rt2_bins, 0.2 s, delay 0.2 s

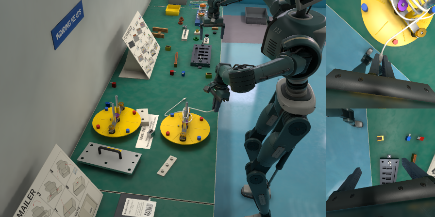R 406 -372 240, 0 1 -100, 97 24 0, 110. L 351 183 137, 8 5 -99, 53 -85 0, 10. Base. Camera 387 1528 1135, 13 -79 -60, -99 -16 0

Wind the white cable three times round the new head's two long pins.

0 128 128 128 128 128 128 0 127 143 128 128 126 108 255 128 128 128
